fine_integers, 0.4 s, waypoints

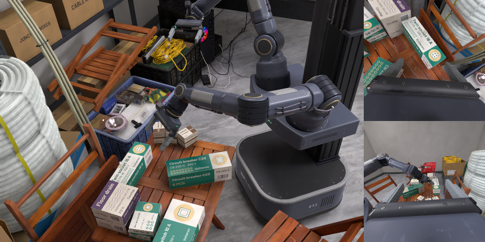R 431 -288 893, 55 83 -7, 84 -55 -1, 110. L 666 31 669, 66 7 -75, 22 -97 9, 110. Camera 805 1098 1684, -17 -73 -66, -95 30 -8
43130,-28832,89325,-16905,-9016,-15655,11000,66598,3068,66907,29046,3700,11083,11000

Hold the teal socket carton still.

43115,-28845,89333,-16898,-9032,-15663,11000,62057,1099,63359,30283,9803,9856,11000
